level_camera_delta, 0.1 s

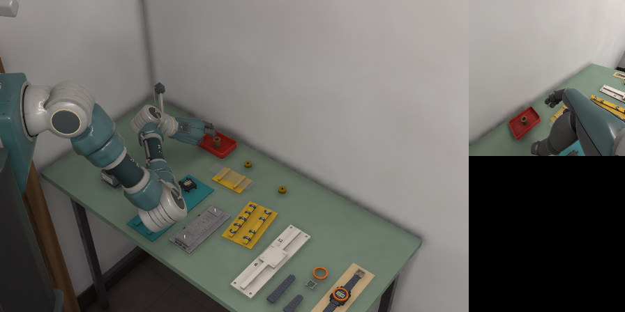R -141 1270 1495, 8 76 64, 99 1 -12, 80, tips 15 -1 124, 24 94 126, 6 94 126, -10 40 66, -21 39 60. Base. Camera 2241, -1 68 74, 100 2 0

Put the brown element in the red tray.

done
